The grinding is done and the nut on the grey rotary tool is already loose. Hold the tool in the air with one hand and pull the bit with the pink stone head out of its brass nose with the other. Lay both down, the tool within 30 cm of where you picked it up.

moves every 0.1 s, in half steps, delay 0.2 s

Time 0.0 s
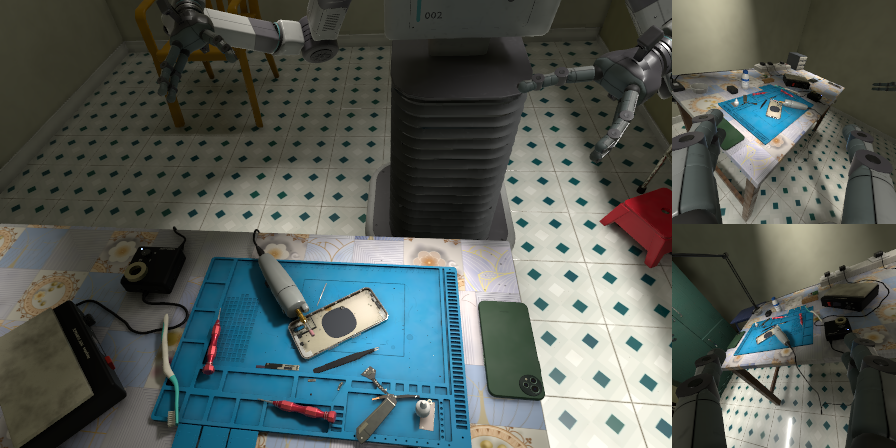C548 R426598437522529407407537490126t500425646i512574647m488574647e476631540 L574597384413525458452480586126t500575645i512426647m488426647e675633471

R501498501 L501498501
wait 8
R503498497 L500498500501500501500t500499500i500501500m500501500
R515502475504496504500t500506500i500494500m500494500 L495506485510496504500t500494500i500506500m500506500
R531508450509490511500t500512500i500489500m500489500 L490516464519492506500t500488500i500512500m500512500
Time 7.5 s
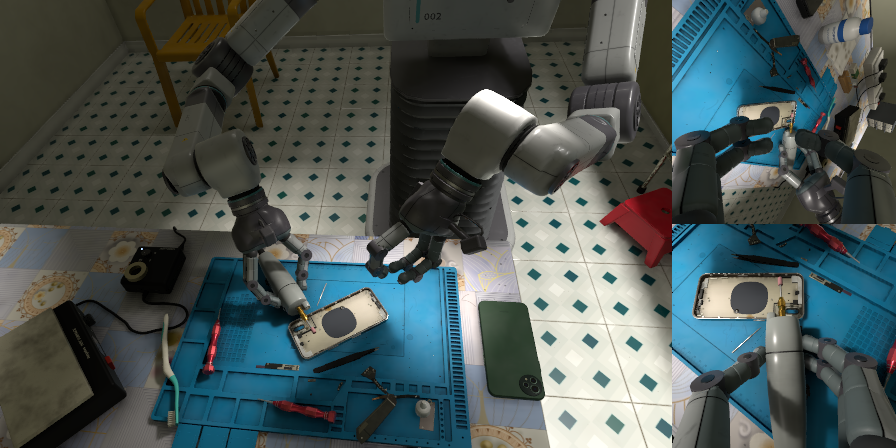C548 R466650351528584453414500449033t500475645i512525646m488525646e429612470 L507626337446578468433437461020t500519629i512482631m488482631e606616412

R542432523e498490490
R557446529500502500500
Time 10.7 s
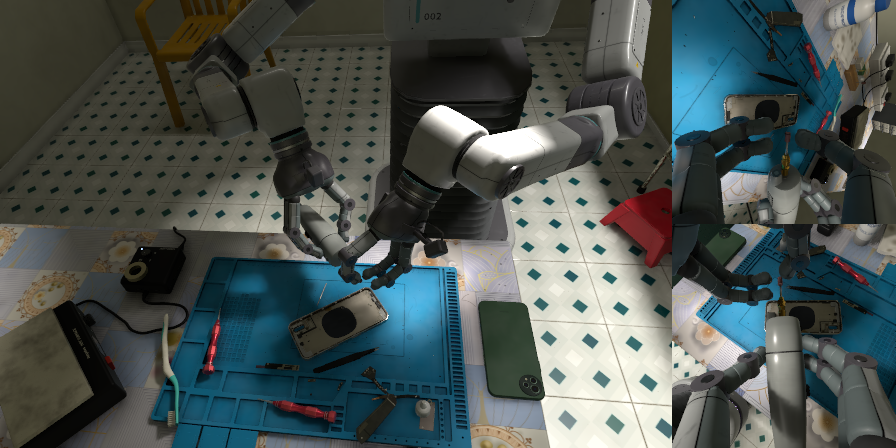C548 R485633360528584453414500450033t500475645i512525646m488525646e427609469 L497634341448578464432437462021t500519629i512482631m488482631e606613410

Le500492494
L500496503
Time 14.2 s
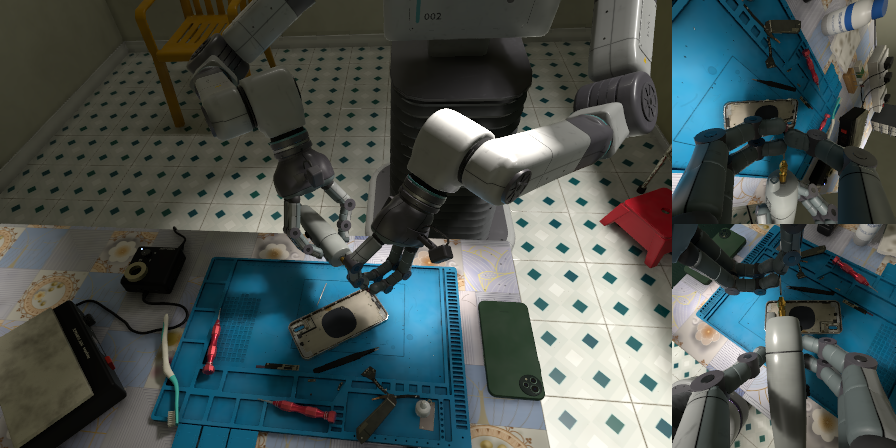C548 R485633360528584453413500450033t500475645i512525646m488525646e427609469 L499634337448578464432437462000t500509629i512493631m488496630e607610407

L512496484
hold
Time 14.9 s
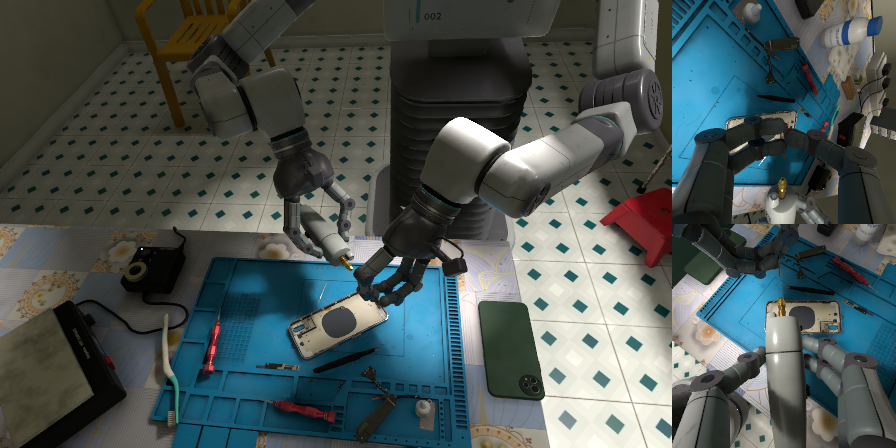C548 R485633360528584453414500450033t500475645i512525646m488525646e427609469 L502634332448578464432437462000t500509629i512493631m488496630e608609406

R464504483 L523508525510500487500
R443512473 L535516539516500480500
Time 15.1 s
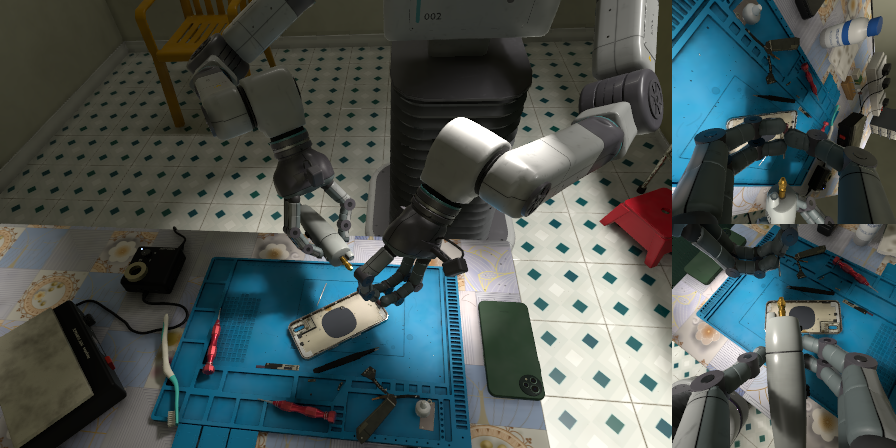C548 R485633360528584453414500450033t500475645i512525646m488525646e427609469 L502634333449578464432437462000t500509629i512493631m488496630e608609406

R430522467 L541522544519502474500
R435534469500498503500 L545526548520502472500
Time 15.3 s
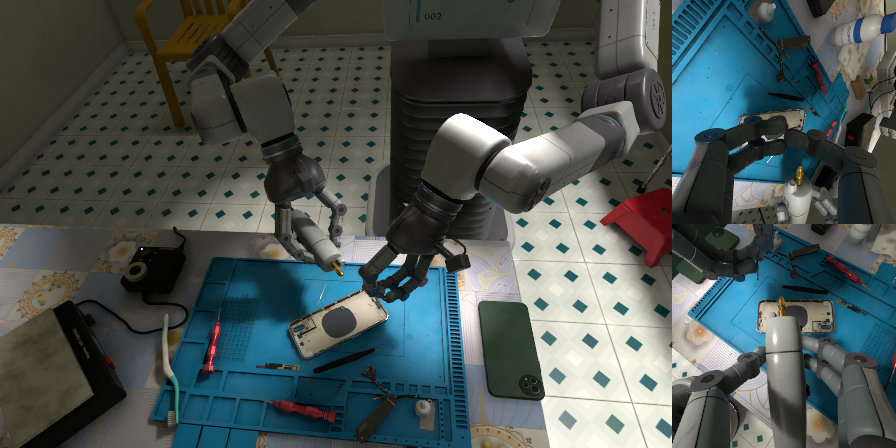C548 R480634358528584453414500450033t500475645i512525646m488525646e427608469 L505635336453582468429443459000t500509629i512493631m488496630e609609406

R450548475 L545528551522502471500
R470552485e516522498 L541538547520502472500
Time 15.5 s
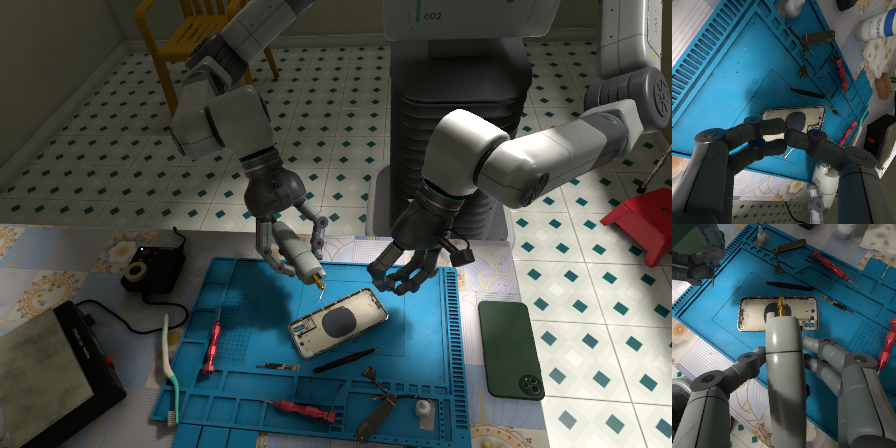C548 R472638354528584453414500450033t500475645i512525646m488525646e427608469 L510639341462589474423454456000t500509629i512493631m488496630e610608405

R486548495 L537550540516500477500
R497538500 L529556530514500483500e492514512
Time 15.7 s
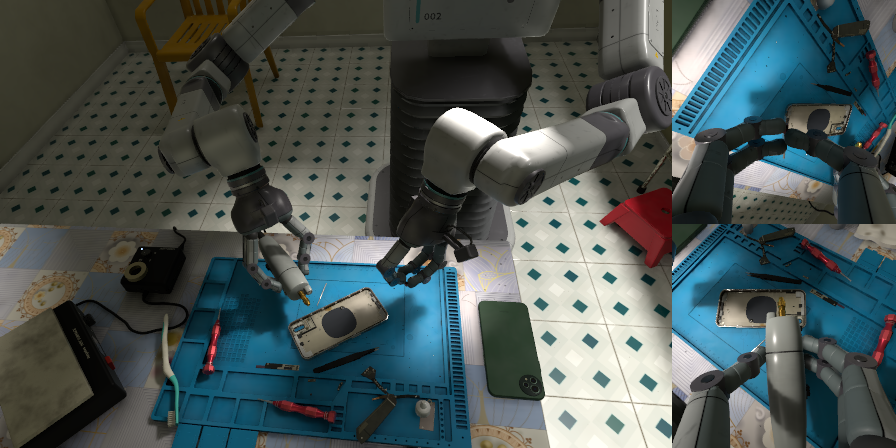C548 R467644351528584453414500449033t500475645i512525646m488525646e427609469 L515642346471594481419466453000t500509629i512493631m488496630e611608405

R501524501 L517548516508500491500
R500514503 L506536508504500496500
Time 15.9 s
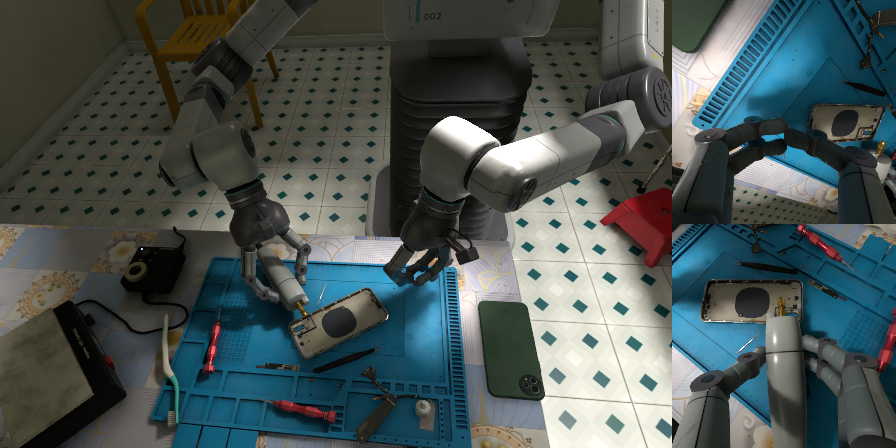C548 R466649351528584453414500449032t500475645i512525646m488525646e429611469 L518649350479597486416475451000t500509629i512493631m488496630e611608405

R500504503 L504528504
L502516504
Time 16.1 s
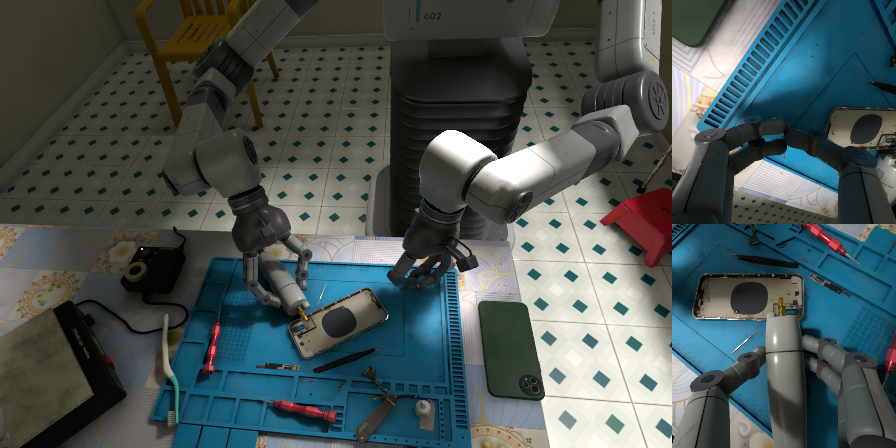C548 R466652351527584453414500449032t500475645i512525646m488525646e429612470 L520654351481598489416478451000t500509629i512493631m488496630e611610407

L501506501
hold
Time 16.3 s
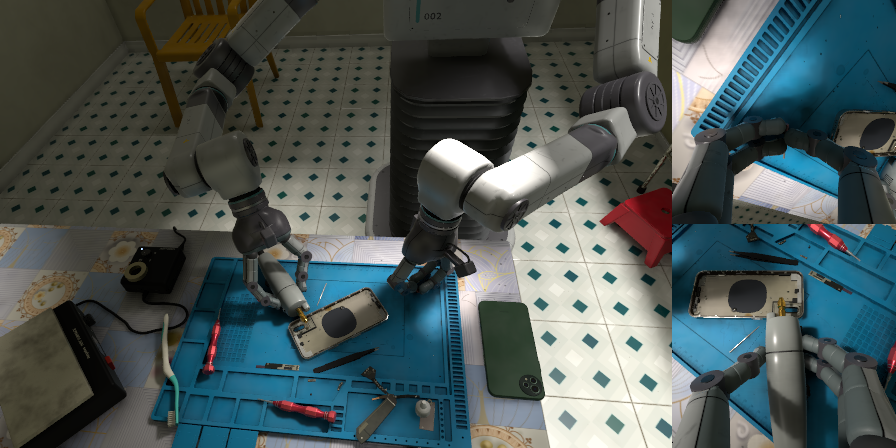C548 R466653351527584453414500449032t500475645i512525646m488525646e429612470 L520657352482598490416479451000t500509629i512493631m488496630e610611407

hold
hold
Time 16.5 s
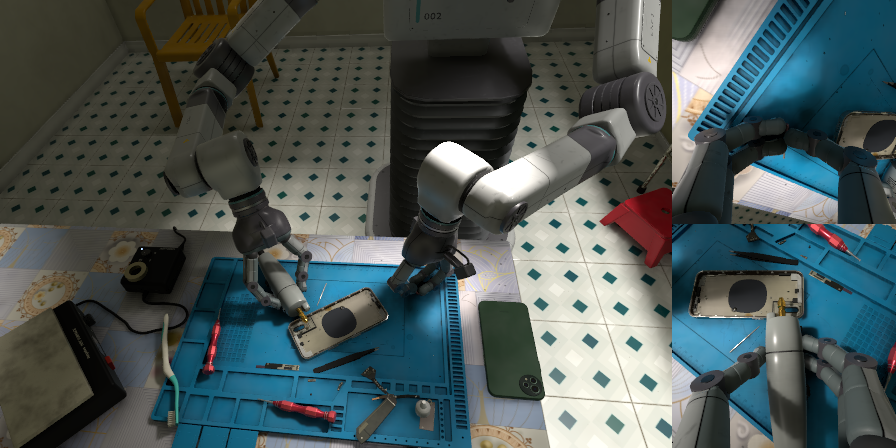C548 R466653351527584453414500449032t500475645i512525646m488525646e429612470 L520658352482598490416479451000t500509629i512493631m488496630e610611408

hold
hold
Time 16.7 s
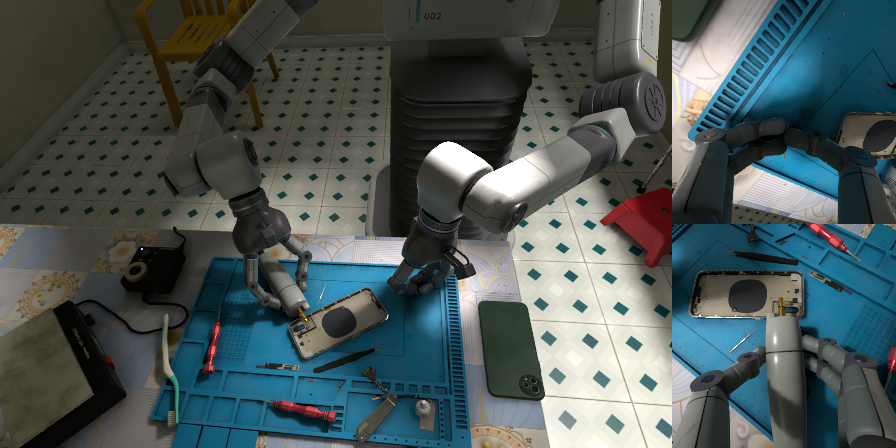C548 R466652351527584453414500449032t500475645i512525646m488525646e429612470 L520658352482598490416479451000t500509629i512493631m488496630e610611408

hold
hold
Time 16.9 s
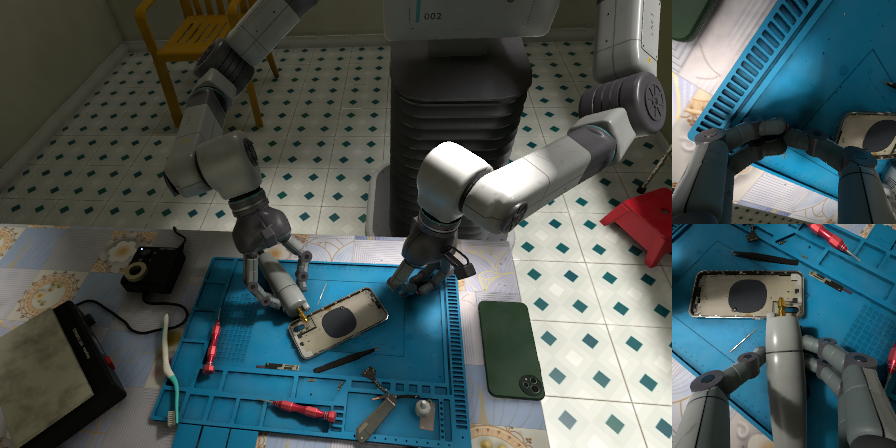C548 R466652351527584453414500449032t500475645i512525646m488525646e429612470 L520658352482598490416479451000t500509629i512493631m488496630e610611408

hold
Li500515489m500509495
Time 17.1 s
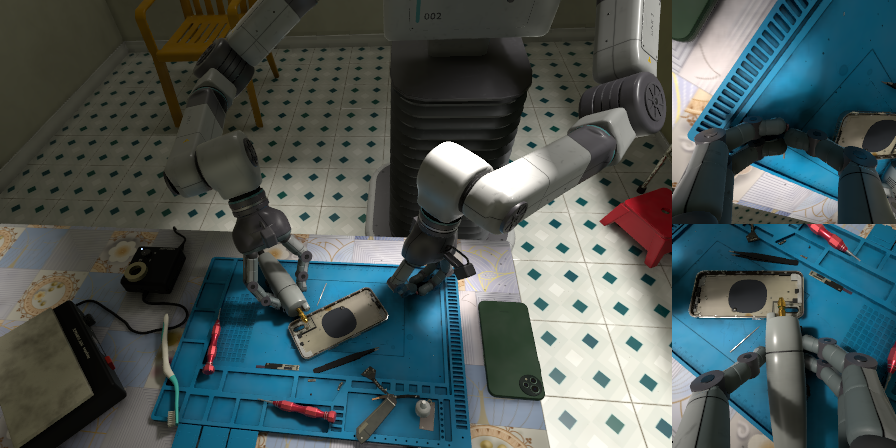C548 R466652351527584453414500449032t500475645i512525646m488525646e429612470 L520658352482598490416479451000t500509629i512493631m488496630e610611408

hold
hold
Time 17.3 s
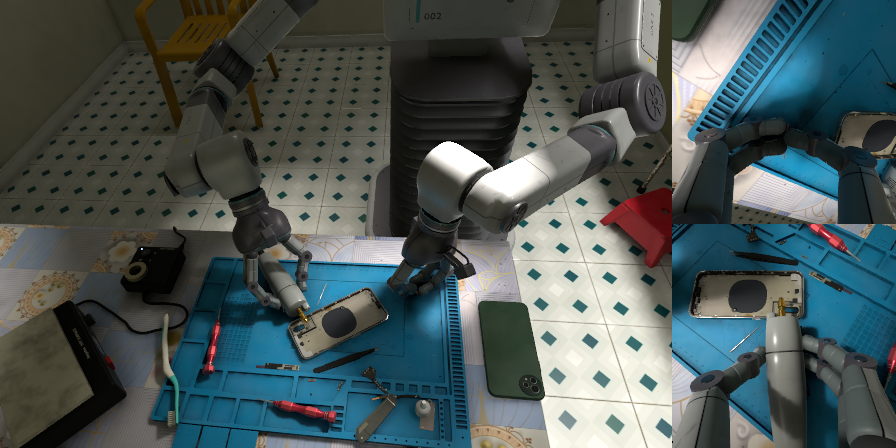C548 R466652351527584453414500449032t500475645i512525646m488525646e429612470 L520658352482598490416479451000t500509629i512493631m488496630e610611408

hold
hold
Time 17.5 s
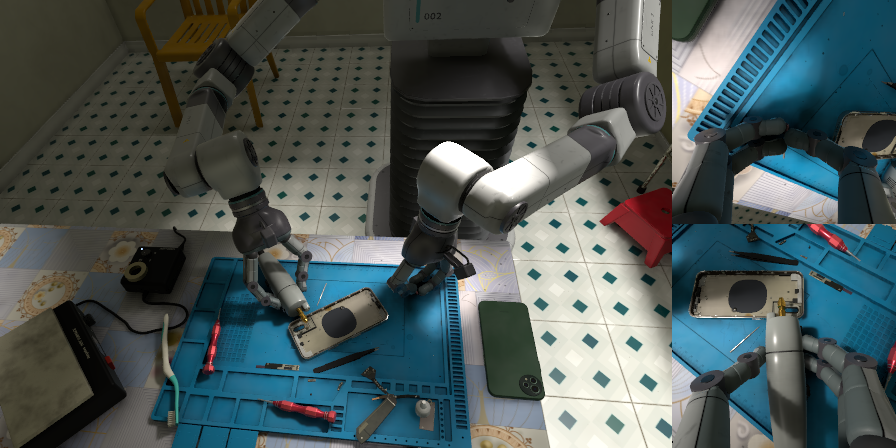C548 R466652351527584453414500449032t500475645i512525646m488525646e429612470 L520658352482598490416479451000t500509629i512493631m488496630e610611408

hold
hold
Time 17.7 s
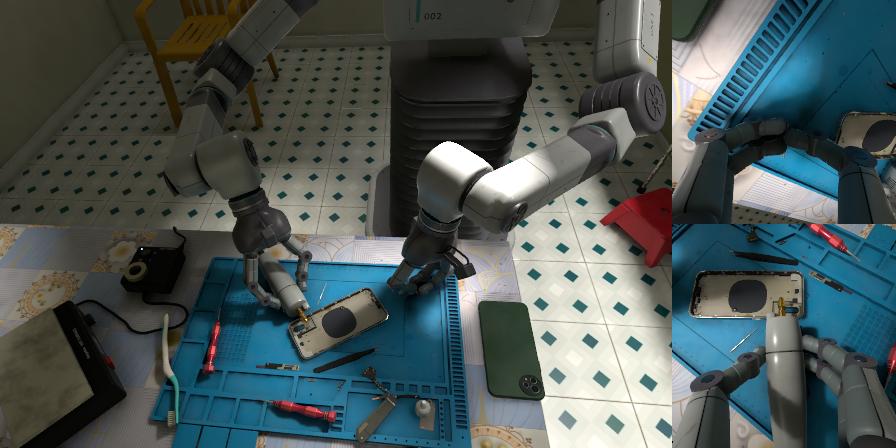C548 R466652351527584453414500449032t500475645i512525646m488525646e429612470 L520658352482598490416479451000t500509629i512493631m488496630e610611408

hold
Rt500523491i500481494m500481494 Lt500487491i500513491m500507496
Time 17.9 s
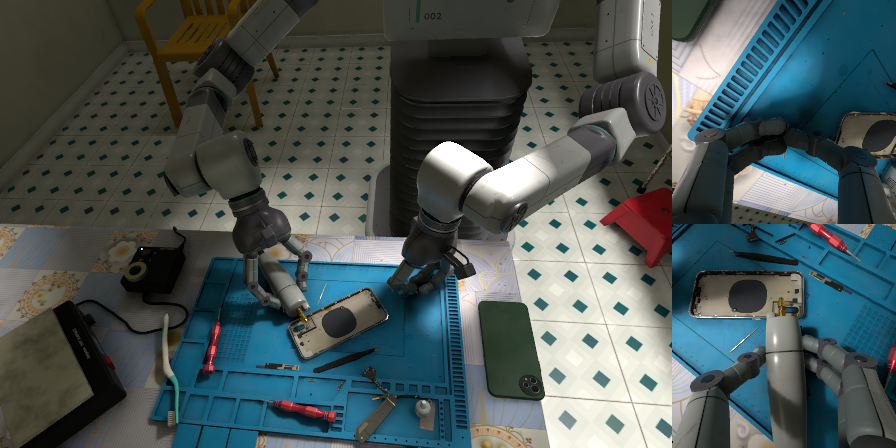C548 R466652351527584453414500449032t500475645i512525646m488525646e429612470 L520658352482598490416479451000t500509629i512493631m488496630e610611408

Rt500509497i500493498m500493498 L503494503t500495497i500505497m500503499
Rt500499500i500501500m500501500 Lt500501500i500499500m500499500
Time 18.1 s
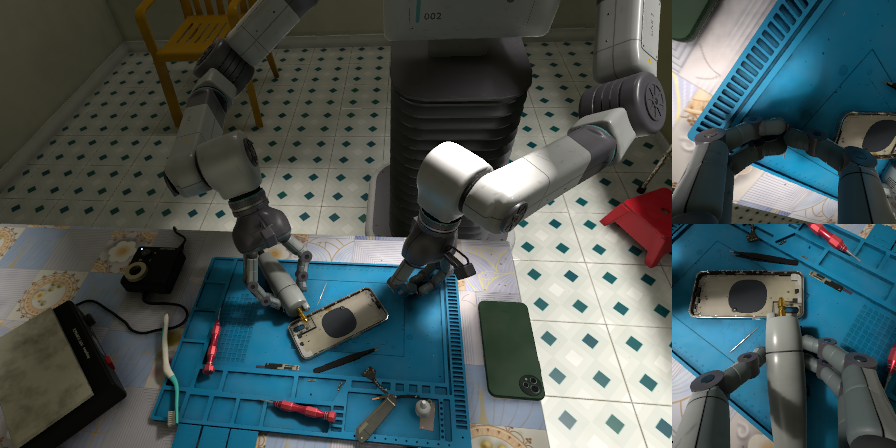C548 R466652351527584453414500449033t500475645i512525646m488525646e429612470 L520658352482598490416479451000t500509629i512493631m488496630e610611408

Rt500499500i500501500m500501500 L501494501t500501500
Rt500499500i500502500m500501500 L501494501t500502500i500498500m500498500
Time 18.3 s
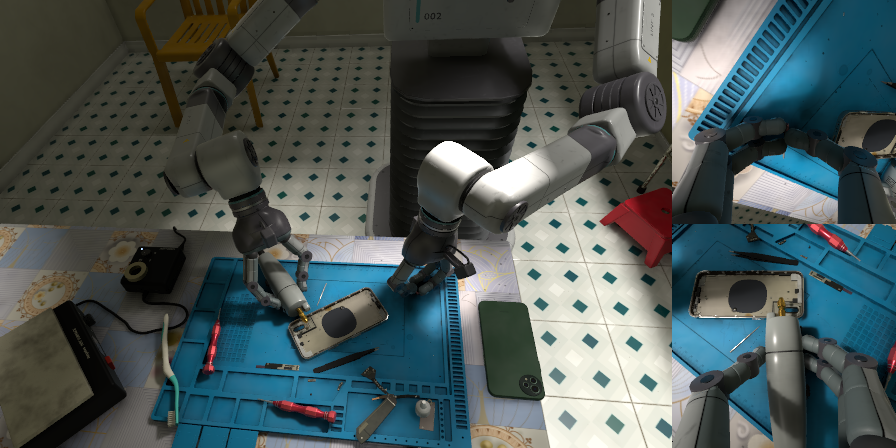C548 R466652351527584453414500449034t500474645i512526646m488526647e429612470 L520657352482598490416479451000t500510630i512493631m488496630e610611408

R501490501t500499500i500502500m500502500 L501490501t500503500i500497500m500497500
R501468501t500495500i500505500m500505500 L503474503499500501500t500506500i500494500m500492500
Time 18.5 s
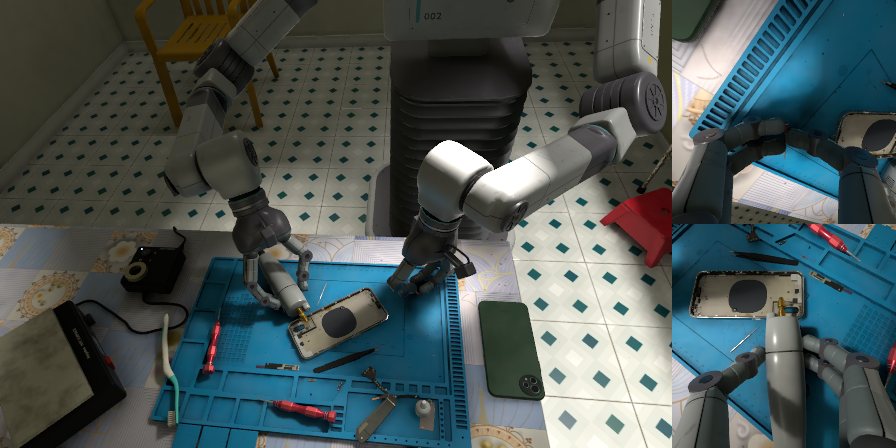C548 R466652351527584453414500449037t500473645i512527647m488527647e429612470 L520657352482598490416479451000t500510629i512493631m488495630e610611407

R500440506t500488500i500510500m500511500 L504456504497500503500t500510500i500489500m500487500
R496420513t500485500i500514500m500514500 L509442511493500504500t500514500i500485499m500483500
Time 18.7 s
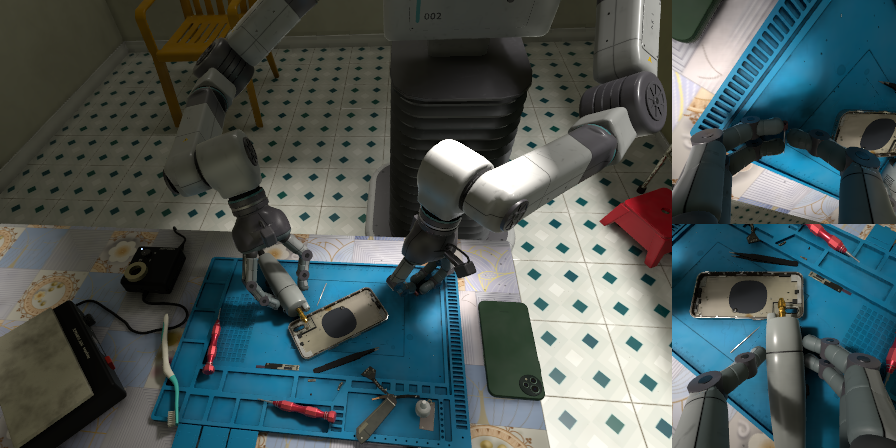C548 R466651351527584453414500449039t500472645i512529647m488528647e429612470 L520656352482598489416479451003t500512630i512491631m488493630e610611407

R493406519t500486500i500513500m500513500 L516432518489500509500t500515501i500484500m500483501
R488406524 L522432523485500513500t500510501i500489500e543516504
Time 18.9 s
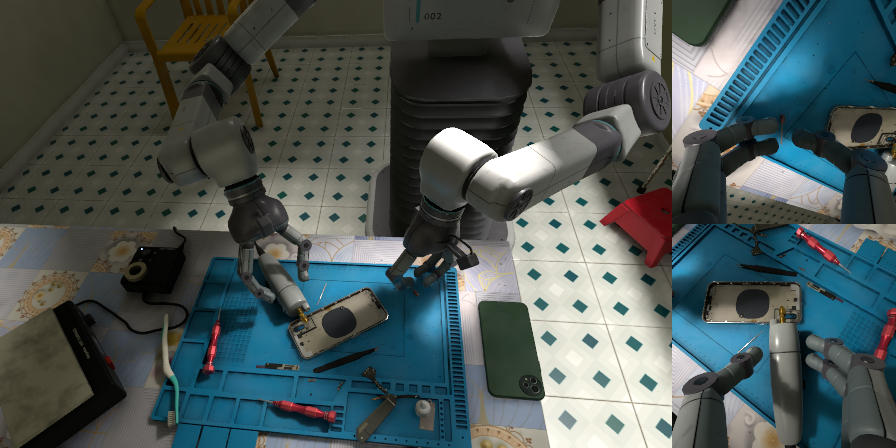C548 R466644351527584453414499449052t500465645i512534647m488535647e428610469 L520651352481597488416477451017t500518630i512484631m488485630e611610407

R487410529 L525436529482500516500m500494500
R485416527i500502500 L525440529482500516500t500501500
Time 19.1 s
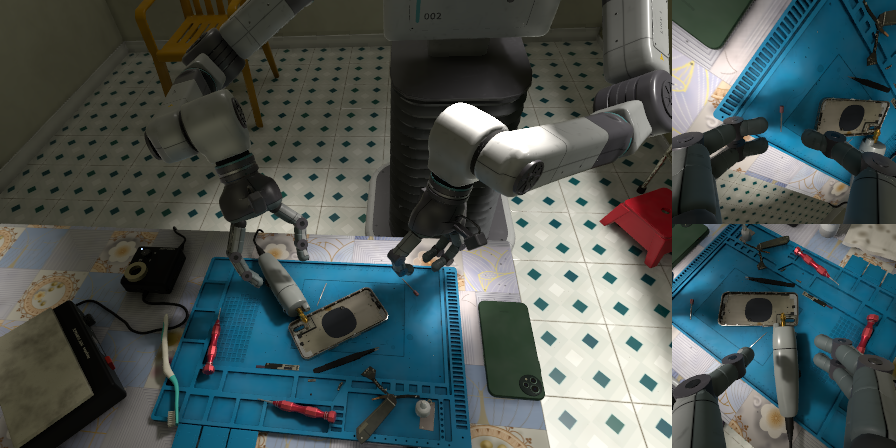C548 R465634353527584453414499449069t500456646i512542647m488543647e426606470 L522643354477596483417471452036t500528630i512475631m488475631e615610406

R487426526e490480502 L523448528481500515500
R493458516 L515470517489500509500t500499499
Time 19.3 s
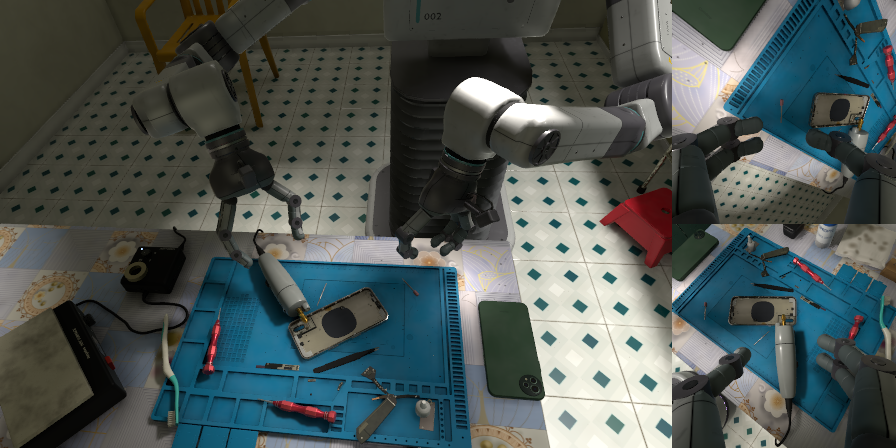C548 R463625356527584453414499449073t500454645i512545647m488545647e423603471 L524637357471593476419463455042t500531630i512471631m488471631e621613407

R499484507
hold
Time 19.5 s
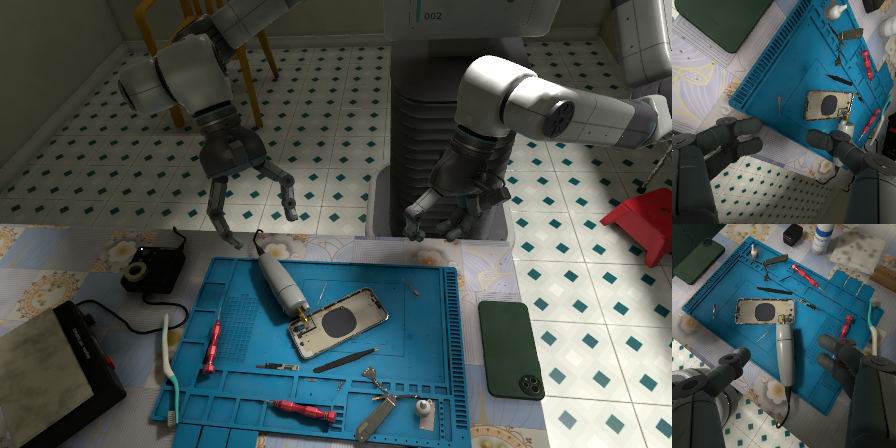C548 R461618359527584453414499449074t500454645i512545647m488545647e421600472 L526632359467589470421456457042t500530630i512471631m488471631e627615408

hold
hold
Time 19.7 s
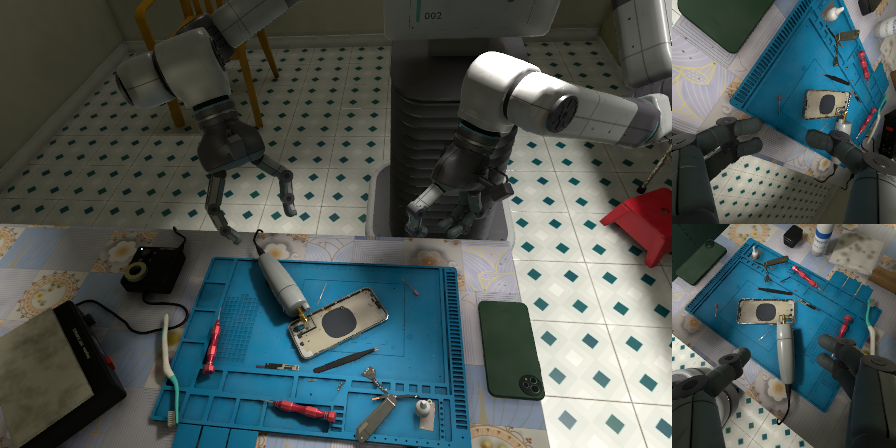C548 R461618359527584453414500449074t500454645i512545647m488545647e421600472 L526632359466589470421456457042t500530629i512471631m488471631e628615409

L503494503
hold
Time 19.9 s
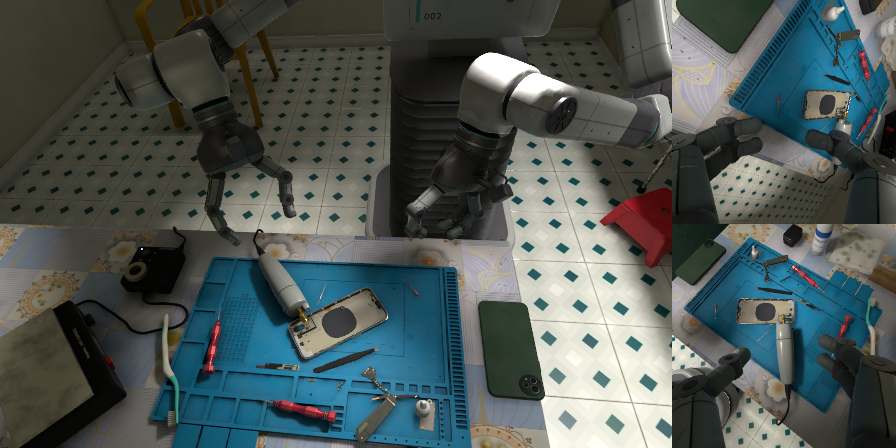C548 R461618359527584453414500449074t500454645i512545647m488545647e421600472 L526632359466589470421456457042t500530629i512471631m488471631e628615409

hold
L501498501
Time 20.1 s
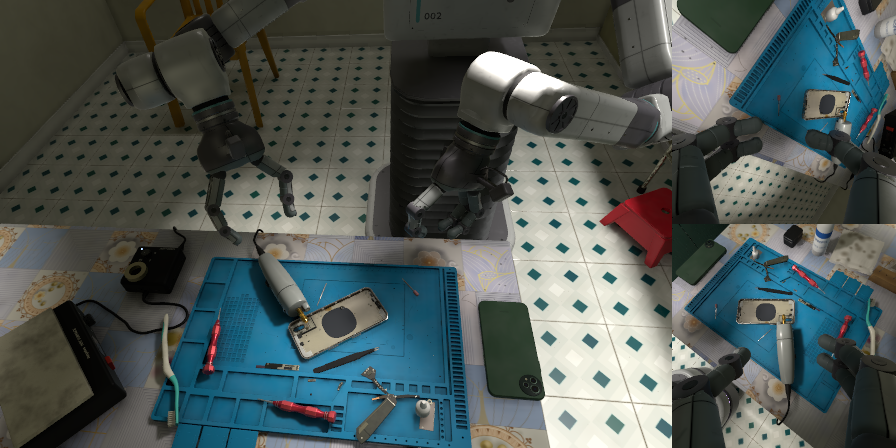C548 R461618359527584453414500449074t500454645i512545647m488545647e421600472 L526632359466589470421456457042t500530629i512471631m488471631e628615409

hold
hold
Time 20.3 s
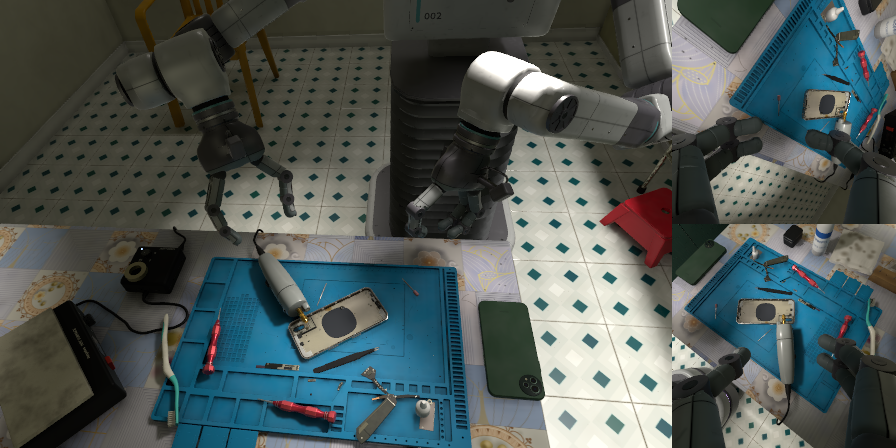C548 R461618359527584453414500449074t500454645i512545647m488545647e421600472 L526632359466589470421456457042t500530629i512471631m488471631e628615409

hold
hold
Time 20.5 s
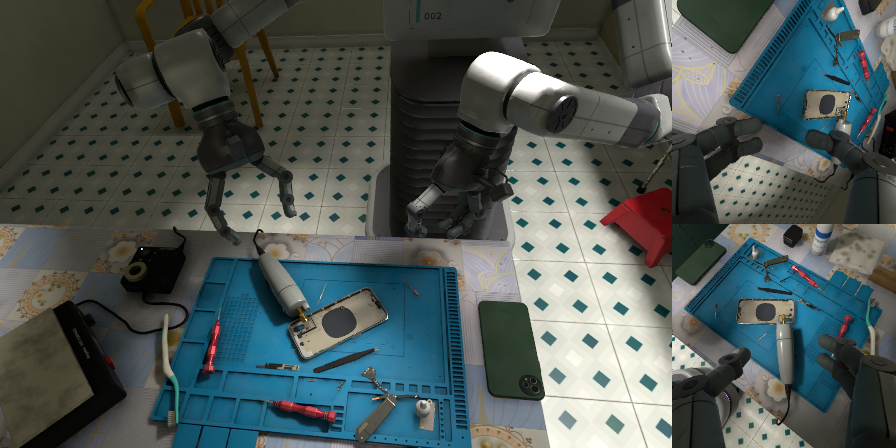C548 R461618359527584453414500449074t500454645i512545647m488545647e421600472 L526632359466589470421456457042t500530629i512471631m488471631e628615409

hold
hold
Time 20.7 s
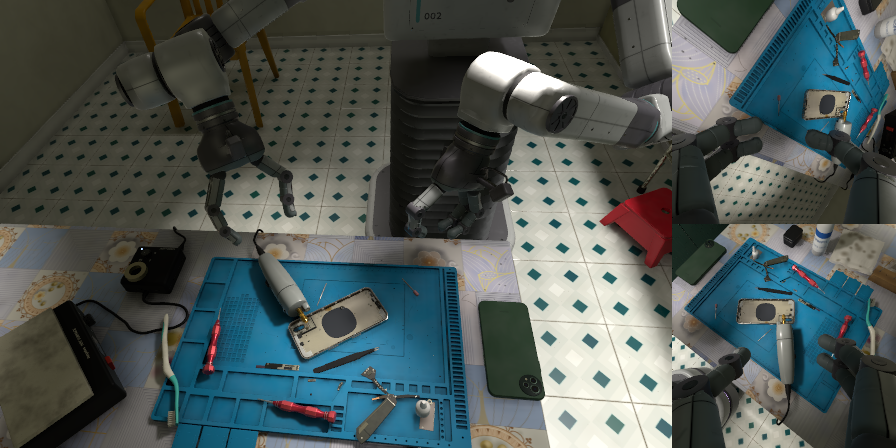C548 R461618359527584453414500449074t500454645i512545647m488545647e421600472 L526632359466589470421456457042t500530629i512471631m488471631e628615409

hold
hold
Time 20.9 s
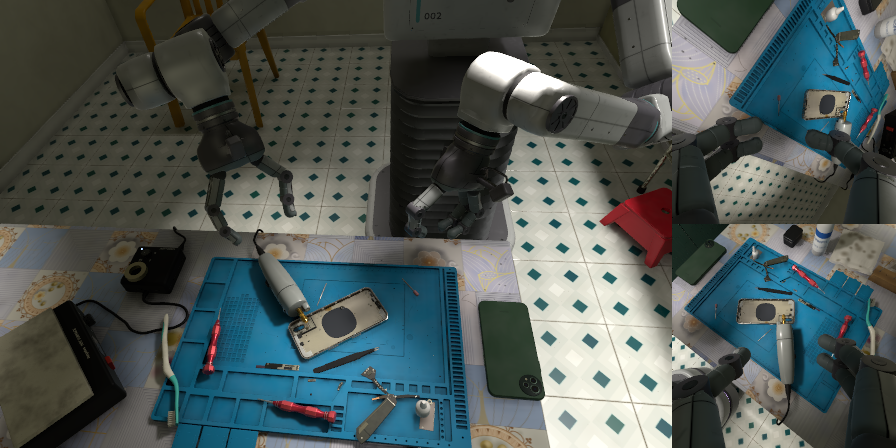C548 R461618359527584453414500449074t500454645i512545647m488545647e421600472 L526632359466589470421456457042t500530629i512471631m488471631e628615409

done
